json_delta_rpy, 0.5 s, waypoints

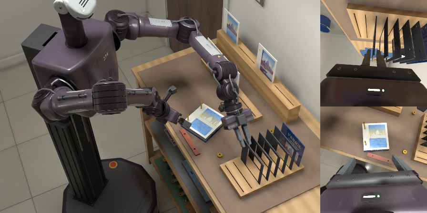R 383 102 153, 25 51 -83, 94 -32 9, 110. L 673 83 158, 54 -45 -71, 64 77 0, 16. Base. Camera 874 -925 1498, -32 59 -74, 90 42 -6

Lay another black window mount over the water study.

{"right": {"position": {"x": 0.7, "y": 0.1, "z": -0.3}, "rotation": {"roll": -0.2, "pitch": 0.6, "yaw": 0.0}}, "left": {"position": {"x": 0.4, "y": 0.0, "z": 0.2}, "rotation": {"roll": -0.2, "pitch": -0.1, "yaw": 0.1}, "grip": 0.00}, "base": {"forward": -0.4, "left": 0.4, "turn_left": 0.0}}
